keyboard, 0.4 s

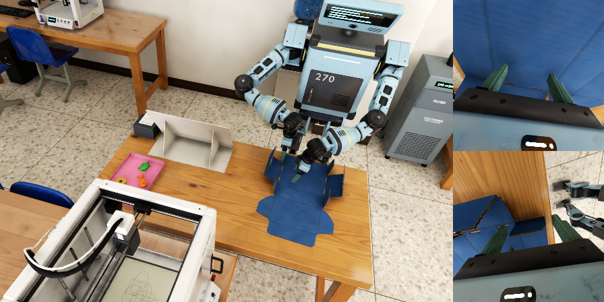R 375 1167 1233, -1 100 0, 31 0 95, 92. L 418 1189 1099, -25 96 9, -31 0 -95, 83. Base. Camera 1219, 4 69 72, 100 -6 0

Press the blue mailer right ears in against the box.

R> a1 s3 L> f13 w2
